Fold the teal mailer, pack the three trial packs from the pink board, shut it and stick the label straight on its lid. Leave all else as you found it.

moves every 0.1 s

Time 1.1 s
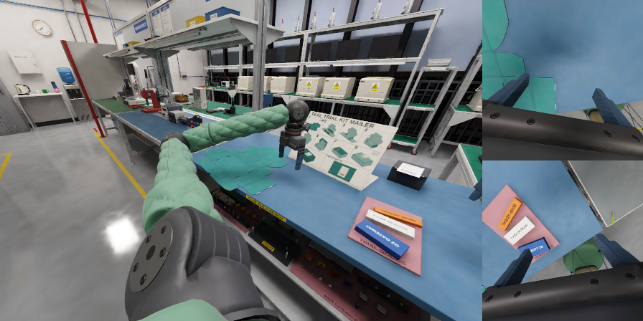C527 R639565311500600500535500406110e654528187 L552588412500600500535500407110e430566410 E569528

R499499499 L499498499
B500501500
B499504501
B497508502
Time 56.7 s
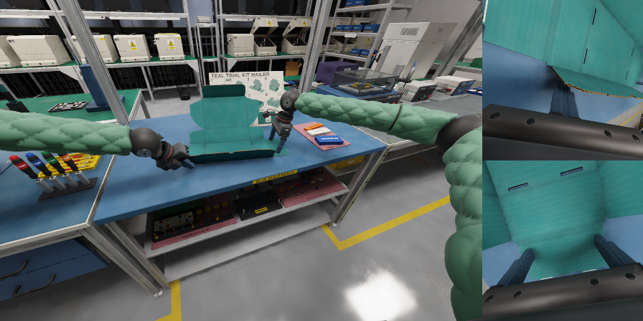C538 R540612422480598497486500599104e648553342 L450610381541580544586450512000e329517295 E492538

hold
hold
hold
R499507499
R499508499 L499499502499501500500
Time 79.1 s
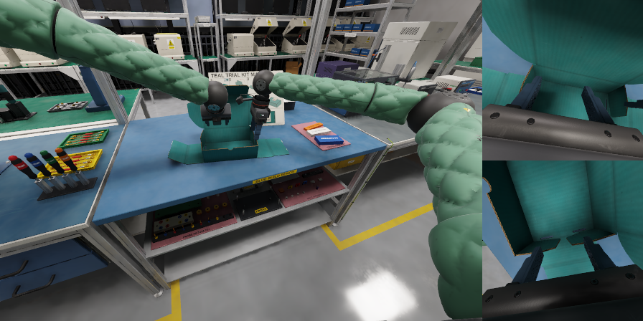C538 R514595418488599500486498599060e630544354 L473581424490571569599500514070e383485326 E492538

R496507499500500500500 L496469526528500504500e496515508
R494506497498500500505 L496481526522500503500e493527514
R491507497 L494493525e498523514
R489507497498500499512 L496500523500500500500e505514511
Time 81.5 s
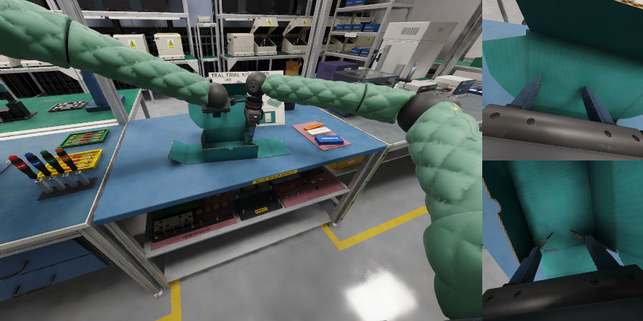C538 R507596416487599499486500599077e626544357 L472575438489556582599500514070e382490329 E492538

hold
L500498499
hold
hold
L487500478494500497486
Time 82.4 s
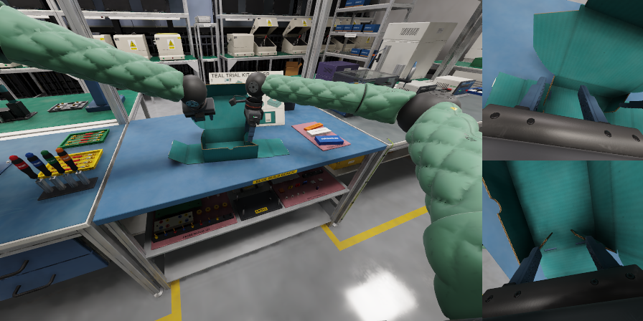C538 R508596416487599499486499599077e626544357 L460576420494572569599495514056e366488317 E492538

L452510474484502494500e455515472
L448512479484502493500e455521472
L447511482484502493500e458524473
L446511483484502493500e455537474
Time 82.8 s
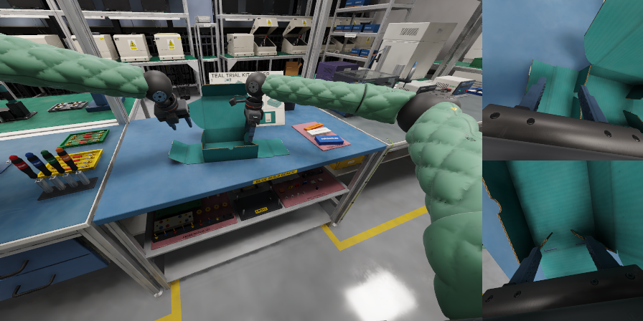C538 R508596417487599499486500599077e626544357 L439581411503586551598488513056e347494303 E492538

L446512483485502493500e457545477
L448519486485502494500e464544481
L455524490485502494500e478534490
L463533494486502495500e488528499
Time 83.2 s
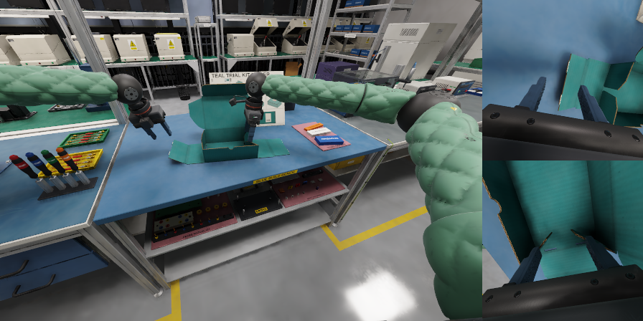C538 R508596417487599499486500599077e626544357 L418589406513594531597482513056e331510293 E492538

L472539498488502496500e494528507
L485542501492501497500e500526514
L497538502e504519516
L502524501
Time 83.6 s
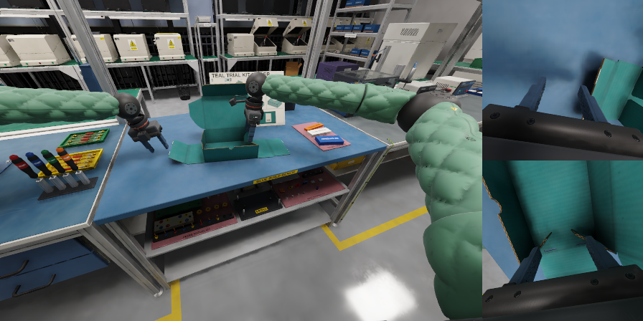C538 R508596416487599499486500599077e627544357 L410608406519596519597479514056e329519295 E492538

L502507500
hold
hold
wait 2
L502499500
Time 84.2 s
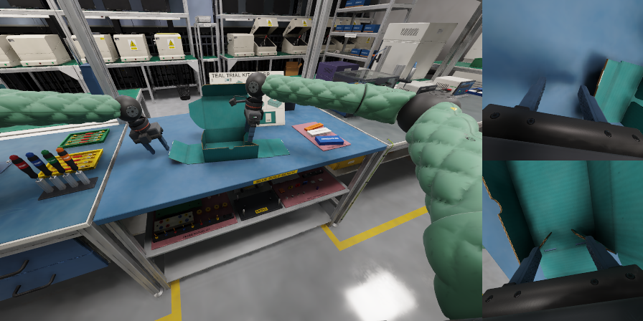C538 R508596417487599499486499599077e626544357 L410609406518596519597479514056e329520296 E492538

hold
L502498500
hold
hold
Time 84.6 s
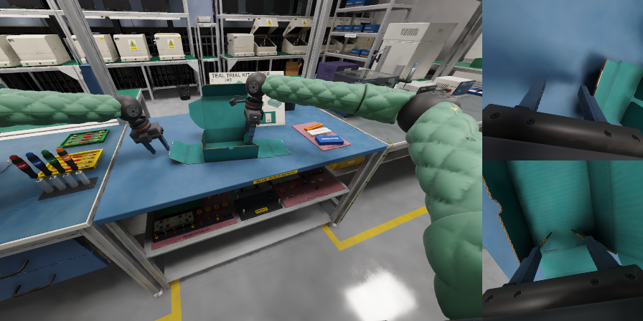C538 R508596416487599499486500599077e626544357 L410608406518596519597479514056e330520296 E492538

L507500501500501498500
L514500502500501496500
L519494503501500493500
L521487503503500490500
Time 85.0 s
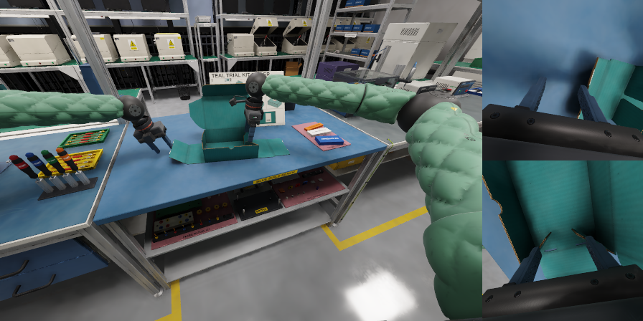C538 R508596416487599499486500599077e626544357 L416607407526595520595472513056e330522297 E492538

L527489503504499486500e498512502
L533494503505499483500e498518504
L533496503505499480500e495526502
L531494503506499477500
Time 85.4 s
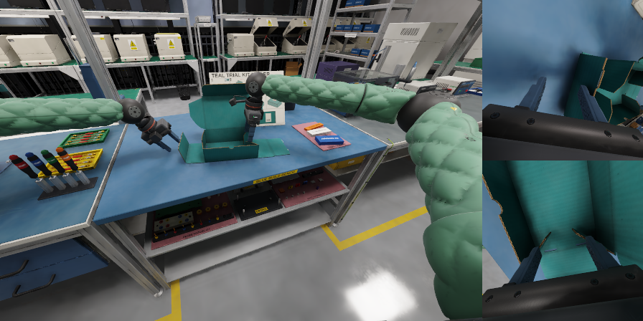C538 R508596416487599499486500599077e626544357 L428604409548583526584447512056e327528296 E492538

L529489504506498477500
L531485504507497479500
L536485504506497484500e502517508
R502507499 L538486504505497492500
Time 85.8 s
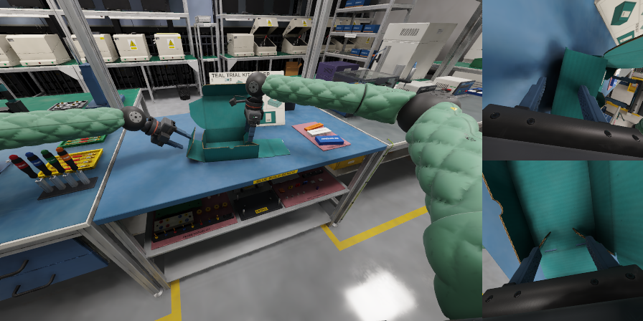C538 R508596417488599499486500599077e627544357 L442599411567566535567426510056e325538295 E492538

L540486504504496502500
L538488504504496511500
L534489503503496518500e542437533
L527492502502496523500e550432532
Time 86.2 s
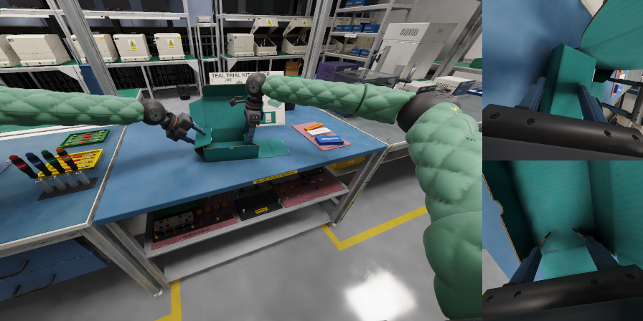C538 R508596416487599498486500599077e626544357 L456595412553574542578438511056e336520305 E492538

L524493502503496525500e549450532
L522497502503496525500e546468531
R501507500500500499500 L517500502503496523500
L512501502504497519500
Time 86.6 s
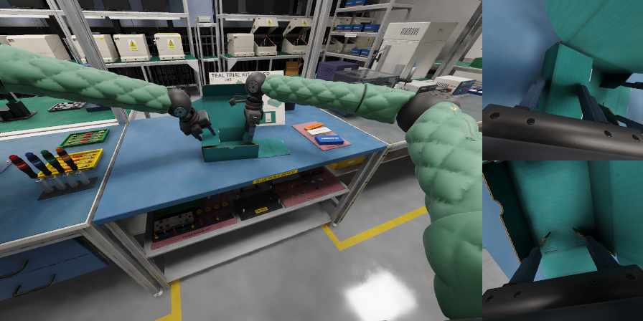C538 R508596416487599499486500599077e626544357 L464594413524585548593466513057e354501316 E492538

L506501500503498512500
hold
hold
hold
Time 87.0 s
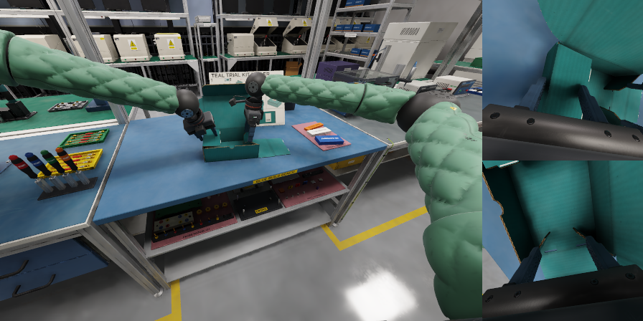C538 R508596417488599499486500599077e626544357 L464595413517585550595473513057e360497318 E492538

L502503501502500505500
L503508502504499510492e517503516
L502512502505499512500e516506517
L499515502506499511481e511514517
